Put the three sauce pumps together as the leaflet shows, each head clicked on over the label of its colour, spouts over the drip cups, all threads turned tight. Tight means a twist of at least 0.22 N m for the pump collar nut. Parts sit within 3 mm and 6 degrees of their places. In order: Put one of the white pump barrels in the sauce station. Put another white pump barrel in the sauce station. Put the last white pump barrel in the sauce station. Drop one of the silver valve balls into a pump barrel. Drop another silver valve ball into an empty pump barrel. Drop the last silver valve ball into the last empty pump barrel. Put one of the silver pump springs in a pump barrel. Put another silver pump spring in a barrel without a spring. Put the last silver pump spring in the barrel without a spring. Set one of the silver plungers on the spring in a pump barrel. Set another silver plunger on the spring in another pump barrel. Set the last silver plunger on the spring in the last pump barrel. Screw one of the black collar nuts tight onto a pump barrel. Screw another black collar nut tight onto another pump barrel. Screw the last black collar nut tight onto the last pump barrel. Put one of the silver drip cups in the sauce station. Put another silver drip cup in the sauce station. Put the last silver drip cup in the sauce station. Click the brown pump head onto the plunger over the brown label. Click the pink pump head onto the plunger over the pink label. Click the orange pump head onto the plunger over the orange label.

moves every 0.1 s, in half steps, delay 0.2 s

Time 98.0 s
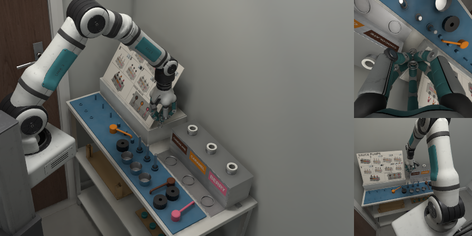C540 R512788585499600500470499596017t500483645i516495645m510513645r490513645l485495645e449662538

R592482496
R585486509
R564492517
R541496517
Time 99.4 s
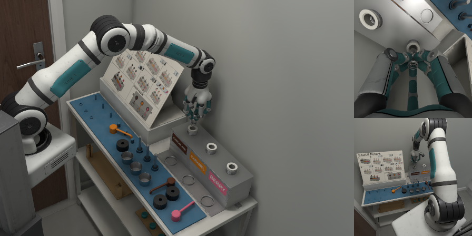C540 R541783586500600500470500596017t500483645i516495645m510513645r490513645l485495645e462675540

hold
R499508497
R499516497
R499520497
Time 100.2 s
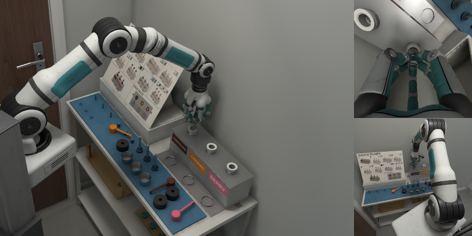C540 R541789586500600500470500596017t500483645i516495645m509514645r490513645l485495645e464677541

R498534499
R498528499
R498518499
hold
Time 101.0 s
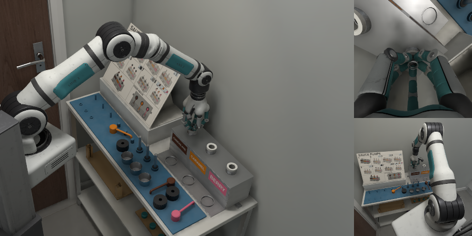C540 R541798586500600500470500596017t500484645i516495645m510513645r490513645l484495645e466681542

Rt500503499i496501498m497497498r502497498l504501498
R499496497t500499500i501500500m500501500r499500500l500499500
Rl499500500
Rt500499500i501500500m501500500r500501500
R498494499t500499500m501500500l499500500
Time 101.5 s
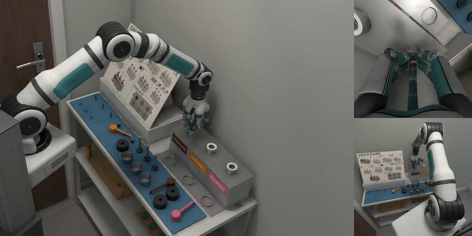C540 R541797586500600500470500596020t500482646i517494646m510515646r489514646l483494646e466681542

R498476499t500497500i503499500m502502500r499502500l498499500
R496458498t500496499i504499499m502503499r498503499l496499499
R489456491t500497500l497499500
R477466482t500500501i500500501m500501501r499501501l499500501
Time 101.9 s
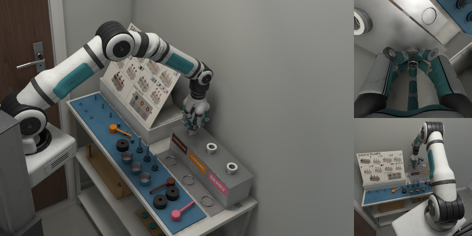C540 R541793586500600500470500596024t500479645i519494645m512516646r488516646l481494646e464679541

R462486472t500500501i499500501m499499500r501498500l502501500
R447506461t500505498i493502497m495493497r505493497l508503496
R434522450t500501501i501500501m500500501r500500501l501500501
R427532445t500501500i499500500m500499500r501500500l501500500
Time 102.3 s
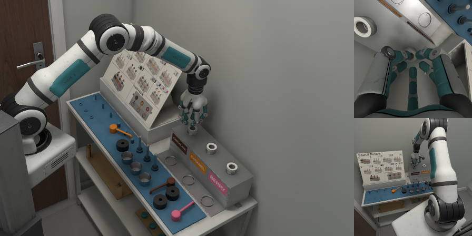C540 R534789581500600500470500596026t500479646i520493646m512517646r488516646l480494646e459670537

R424540443t500504499i495502498m497496498r503496498l505501498
R426544444t500499501i502499501m501501501r499501501l499499501
R429546445i502500501l497499501
R436544450
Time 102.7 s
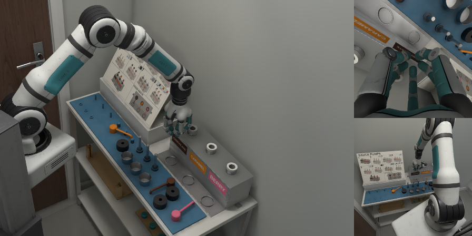C540 R518797570500600500470500596018t500482645i516495644m510513644r491513644l485495644e454663533

R450534463r498502501
R466522473l499500501
R482510486
R493502495
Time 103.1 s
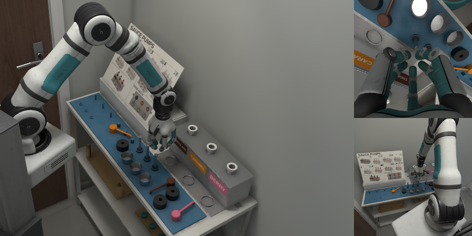C540 R506806560500600500470500596024t500479647i519494646m512516646r488516646l481494646e452661531

hold
hold
R499518497t500501500i499500501r501500500
R499534497
R500536500
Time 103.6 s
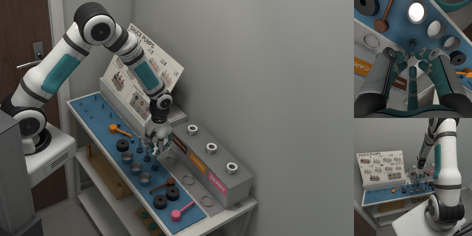C540 R505807559500600500470500596024t500479647i520494646m512516646r488516646l480494647e453662532

R500530500t500502500i498500500m499499500r501499500l502501500
R499526497t500506500i495501500m497497500r503496500l505502500
R499524497i494502500m497496500l505502500
R498514499t500506500r503496500l506502500
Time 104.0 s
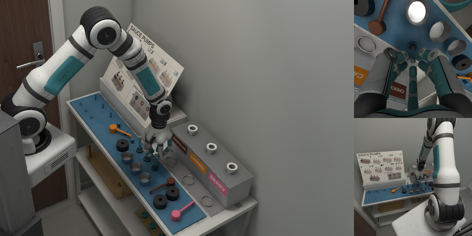C540 R505815559500600500470500596023t500481647i518494647m511516646r489516647l481494647e457667534

Rt500505499i494502499m497496500r503496500l506502499
Rm497496500r503496500l506501499
Rm497496500r503496500
R501494498t500505497i492502496m496494496r504494496l507502496
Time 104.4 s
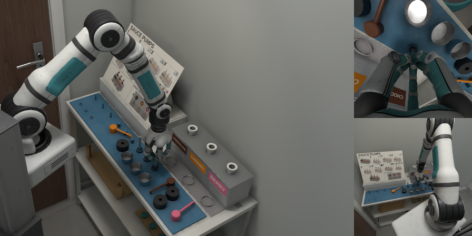C540 R505818559500600500470500596011t500488647i512496647m508511647r492511647l488496647e458668534

R503476497t500511493i485505490m492488490r509488490l515505490
R509458495t500515491i480507486m489484486r512484486l520507486
R523444490
R544436483
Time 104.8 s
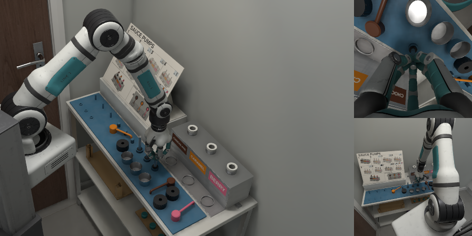C540 R506813559500600500470500596007t500489646i511497646m507510646r493509646l490497646e456665533

R561436477i480505487
R571440475
R578444473
R580448472
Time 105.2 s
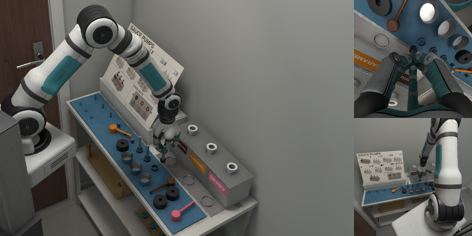C540 R518800555500600500470500596007t500490646i510496646m507510646r493509646l490497646e455662527

R580450472
R580452472
R581454470
R584456469
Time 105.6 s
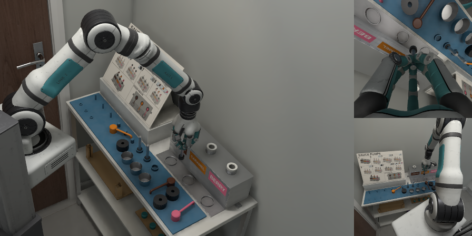C540 R537789549499600500470499596007t500490646i510496646m507510646r493509646l490497646e460665523

R584460469
R586462470
R585464472
R583470471
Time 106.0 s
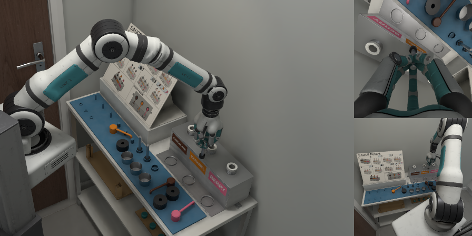C540 R553781543499600500470499596007t500490646i510496646m507510646r493509646l490497646e467672520

R571480473
R558490478
R545502484
R531512489
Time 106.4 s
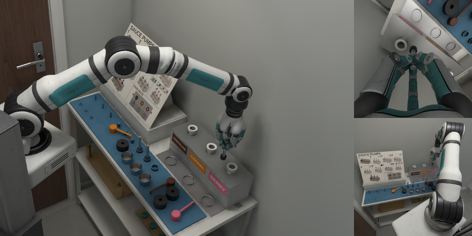C540 R571776537499600500470499596007t500490646i510496646m507510646r493509646l490497646e477684518

R513510494
hold
hold
hold
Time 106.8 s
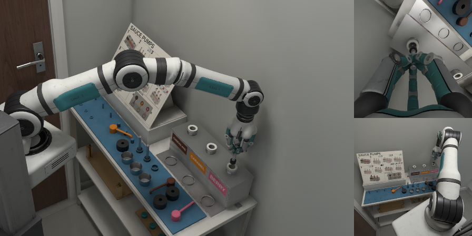C540 R577778535499600500470500596007t500490646i510496646m507510646r493509646l490497646e480690518

R498508499
R498520499
R498524499
R498522499
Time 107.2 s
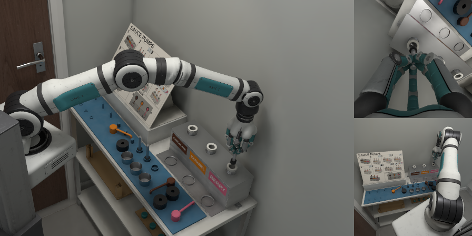C540 R577780535500600500470500596007t500490646i510496646m507510646r493509646l490497646e480691518

R498524499
R496526498
R496524500
R497520501
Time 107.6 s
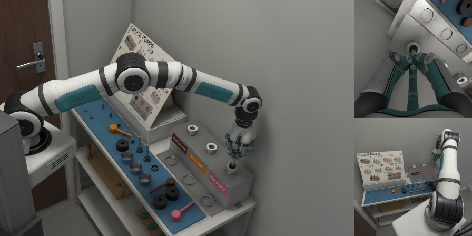C540 R577787535500600500470500596007t500490646i510496646m507510646r493509646l490497646e481693518

R498510499
hold
hold
hold
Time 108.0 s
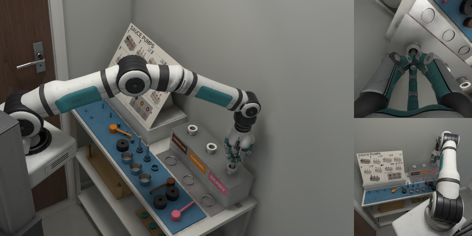C540 R577789535500600500470500596006t500490646i510496646m507510646r493509646l490497646e482695518

R496500500t500507496i490503493m495492494r506492494l509503494
R496502500t500499500i499500500m500499500r500499500l501500500
Ri501500500m500501500r500501500l499500500
R498502499t500499500
Ri501500499m500501499r500501499l499500499
R498496499t500499499m501500499r499501499
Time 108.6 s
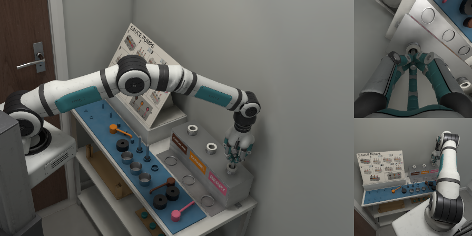C540 R577790535500600500470500596010t500488646i512496647m508511646r492511647l488496646e482695518

R496476498t500495500i505498500m503504500r497504500l495498500
R494456500t500492500i507497500m505506500r495506500l493498500
R485450505m504505501r497504501l494498501
R474458511i503499501m502502501
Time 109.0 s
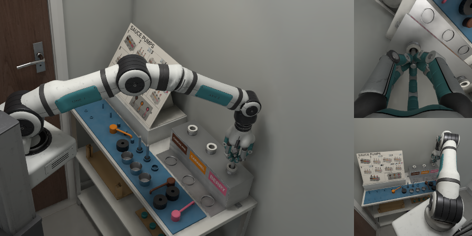C540 R577785535500600500470500596018t500484646i516495646m510514646r490514646l485495646e481692518

R458474518m500500501
R443492524
R426506533
R414516536
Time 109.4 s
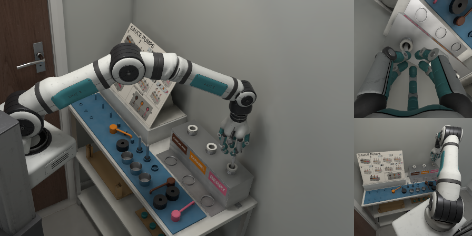C540 R567780540500600500471500596024t500480646i519493647m512516647r488516647l481494646e475682519

R409522539
R408524540t500500501
R408528540
R409530539
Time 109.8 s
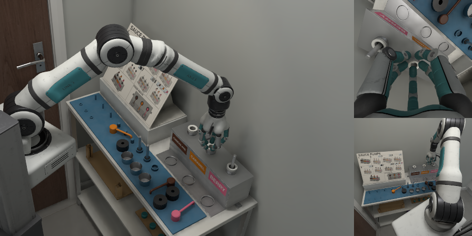C540 R550785547500600500471500596024t500480646i519494647m512516647r488516647l481494647e465670523

R411530539
R411532539
R410534537
R411534537
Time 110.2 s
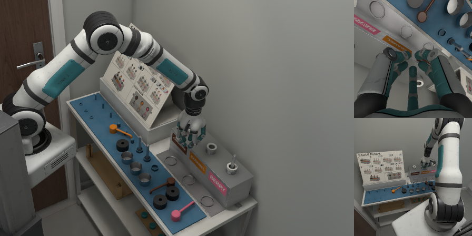C540 R530793556500600500470500596024t500480647i519494647m512516647r488516647l481494647e458664527

R411534537
R413534538
R416534537
R422532533
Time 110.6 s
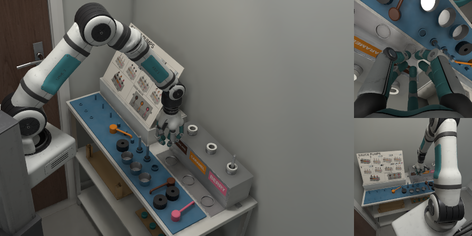C540 R508802566500600500471500596024t500480647i519494647m512516647r488516647l481494647e452661532

R438526525
R459516516
R480508507
hold
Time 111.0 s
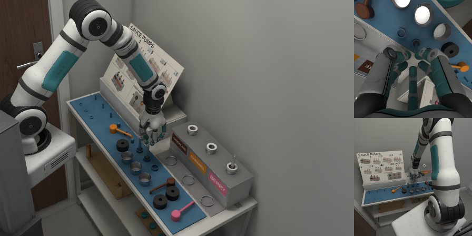C540 R497807571500600500470500596024t500480647i519494647m512516647r488516647l481494647e448661537

hold
hold
hold
R498516499
R500534500
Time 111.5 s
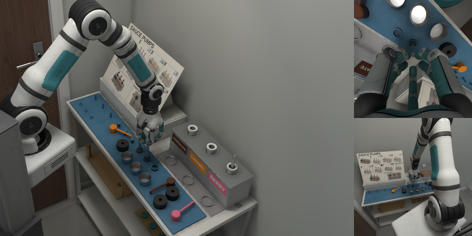C540 R496807571500600500470500596024t500480647i519494647m512516647r488516647l481494647e448661537

R501536498
R499530497t500503500i498501500m499499500r501498500l501500500
R499526497t500506500i495502500m497496500r503496500l505501500
R498524499i494502500r503496500
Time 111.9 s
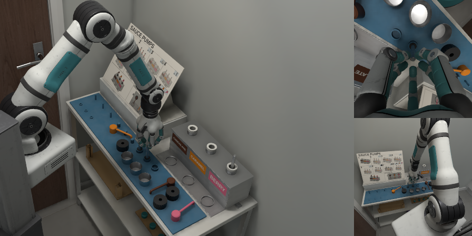C540 R496815571500600500470500596024t500480647i518494647m512516647r488516647l481494647e452665540

Rt500506500i494502500m497496500r503496500l505502500
R501502498t500506500i494502500m497496500r503495500l505502500
R499498497m497496500r503496500l505502500
Rt500504497i494502496m497496497r503495497l505502497
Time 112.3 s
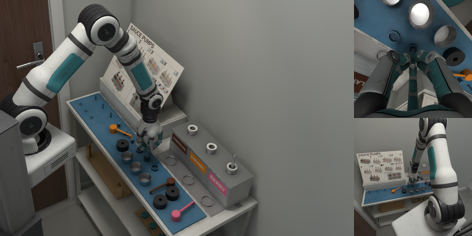C540 R496818572500600500470500596012t500487647i513496648m509512647r492511647l487496647e454668541

R498496499t500509494i487504491m493490492r508490492l512504492
R503478499t500510493i485505490m492488491r509488490l513504491
R508456497t500511493i484505490m492488491r509488490l514504491
R525440493t500513492i480506487m489485489r512485488l517505489
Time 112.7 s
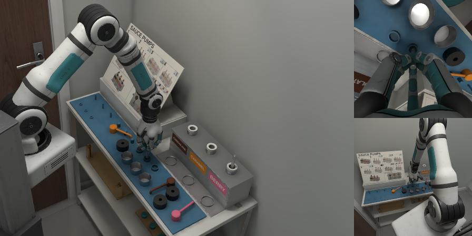C540 R496817572500600500470500596008t500489646i511497646m507510646r493510646l489497646e453666541

R543432489t500513492i480506486m488485488r512484487l517506488
R561432488
R572434486t500513492
R578438484m489485488
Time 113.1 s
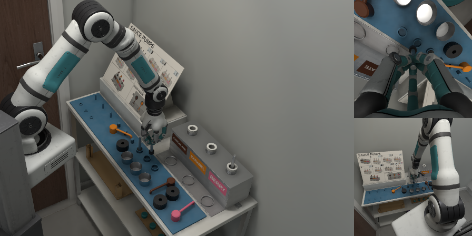C540 R503804570500600500470500596007t500490646i510497646m507509646r493509646l490496645e450661535

R581440486
R582444484
R584448484
R585450483
